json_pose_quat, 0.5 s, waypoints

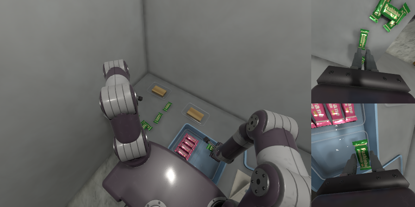R 375 -135 116, 37 -1 -93, 93 -4 37, 39. L 301 488 132, 0 0 -100, -96 -27 0, 13. Base. Camera 0 43 932, 45 33 -83, 58 -81 0
{"right": {"position": [0.375, -0.135, 0.116], "rotation": [0.133, 0.708, 0.680, 0.135], "gripper": 0.039}, "left": {"position": [0.301, 0.488, 0.132], "rotation": [0.002, -0.798, 0.602, 0.001], "gripper": 0.013}, "base": [0.000, 0.000, 0.000]}

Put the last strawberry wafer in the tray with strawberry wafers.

{"right": {"position": [0.374, -0.135, 0.088], "rotation": [0.134, 0.711, 0.677, 0.134], "gripper": 0.037}, "left": {"position": [0.300, 0.487, 0.132]}}
